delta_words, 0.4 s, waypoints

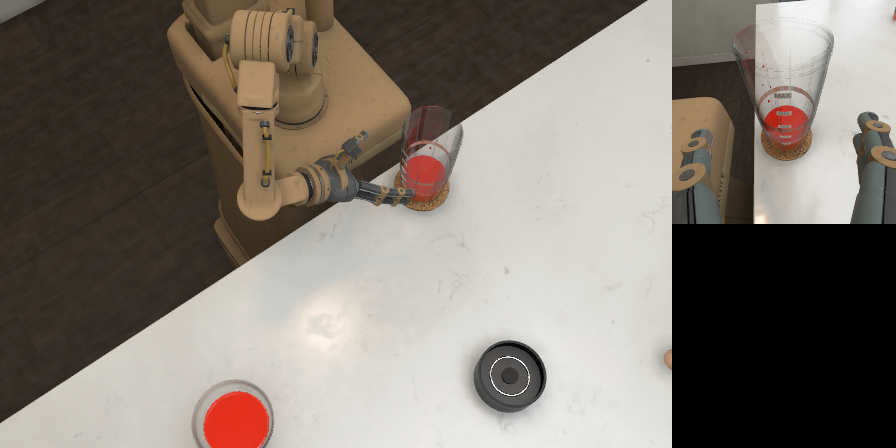R 57 958 532, 78 43 45, 50 0 -86, 106, tips 0 -64 122, 10 63 123, -10 63 123. Camera 1114, -2 91 41, 100 2 0

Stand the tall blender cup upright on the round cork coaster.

R left 8 up 44 near 4 tipnear 5 tipleft 8t500500500i500500500m500500500
